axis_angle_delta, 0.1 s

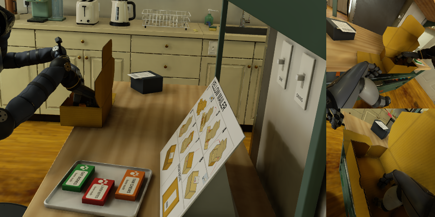R 467 -16 877, -2 -2 -100, 77 64 -2, 30, tips 15 24 124, 24 70 125, 7 70 125, -10 40 66, -21 39 59. L 333 231 921, -12 -88 -45, -99 8 11, 71, tips 15 -4 124, 21 -90 126, 4 -91 125, -12 -91 121, -27 -92 108. Base. Camera 752 -1355 1425, 1 94 -35, 100 1 5

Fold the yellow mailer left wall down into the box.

right position: 0.0 -0.1 -1.7; rotation: -0.58 0.81 -0.04 2.2; gripper: 4.3; thumb: -0.1 0.0 0.0; index: 0.2 1.9 0.1; middle: 0.0 0.7 0.3; ring: 0.0 0.0 0.1; little: 0.0 0.0 0.1
left position: -0.2 -0.7 -1.7; rotation: -0.35 0.54 0.76 10.8; gripper: 5.8; thumb: 0.0 -0.9 0.0; index: 0.0 0.1 0.0; middle: 0.0 0.1 0.0; ring: 0.0 0.3 0.0; little: 0.0 0.3 0.1
base: 0.0 0.0 0.0
